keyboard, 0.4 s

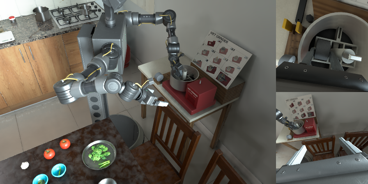R 98 813 848, 70 59 41, 54 -5 -84, 110. L 330 1149 1500, 35 91 20, 48 0 -88, 50. Base. Camera 1314, -1 67 74, 100 1 0

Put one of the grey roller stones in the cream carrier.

L> a4 r42 w5 z3
